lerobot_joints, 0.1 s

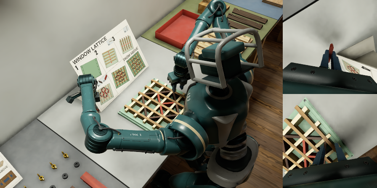R joints 131 33 -112 140 -70 72 125, 270 -120 77, 8 -8 -99, -48 -88 3, 33. L joints 115 46 -112 91 -74 81 91, 513 249 87, 7 -4 -100, 76 -65 8, 9. Torso joints 248. Base. Camera -211 802 1161, 41 -53 -74, -80 -60 -1
{"right_j1.pos": 130.8, "right_j2.pos": 33.3, "right_j3.pos": -112.4, "right_j4.pos": 140.1, "right_j5.pos": -69.9, "right_j6.pos": 71.8, "right_j7.pos": 125.2, "right_grip.pos": 30, "left_j1.pos": 114.5, "left_j2.pos": 46.3, "left_j3.pos": -112.3, "left_j4.pos": 91.4, "left_j5.pos": -74.3, "left_j6.pos": 81.1, "left_j7.pos": 90.9, "left_grip.pos": 8, "t1.pos": 248.3, "forward.pos": 0.0, "left.pos": 0.0, "turn_left.pos": 0.0}

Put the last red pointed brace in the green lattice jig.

{"right_j1.pos": 130.1, "right_j2.pos": 38.4, "right_j3.pos": -111.6, "right_j4.pos": 140.7, "right_j5.pos": -69.2, "right_j6.pos": 74.5, "right_j7.pos": 112.3, "right_grip.pos": 63, "left_j1.pos": 115.6, "left_j2.pos": 44.4, "left_j3.pos": -111.1, "left_j4.pos": 99.7, "left_j5.pos": -73.4, "left_j6.pos": 81.2, "left_j7.pos": 99.7, "left_grip.pos": 0, "t1.pos": 248.4, "forward.pos": -0.2, "left.pos": 0.1, "turn_left.pos": 0.0}
